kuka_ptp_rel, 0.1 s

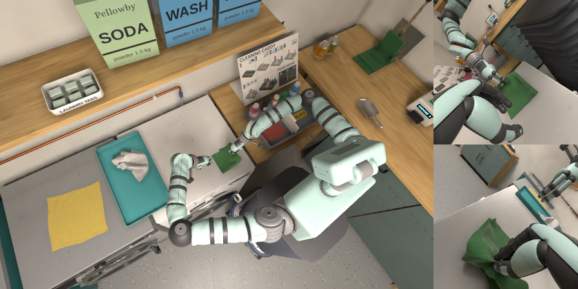R joints 83 32 -95 96 90 -33 8, 409 65 51, 0 2 -100, 12 99 2, 0, tips 12 31 105, 18 41 105, 4 41 106. L joints 62 79 -68 101 146 -71 -54, 422 258 132, -1 -3 -100, 10 99 -3, 30, tips 13 -18 104, 18 -60 105, 3 -61 105. Torso joints 300. Base. Camera 132 453 1234, 29 -26 -92, -59 -80 4

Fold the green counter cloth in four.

R: PTP_REL {A1 -0.38, A2 0.07, A3 -0.19, A4 -0.09, A5 -0.30, A6 0.30, A7 -0.28}
R: GRIP(0.4)
L: PTP_REL {A1 0.33, A2 -0.68, A3 -0.28, A4 0.37, A5 -0.98, A6 0.56, A7 0.66}
L: GRIP(30.3)
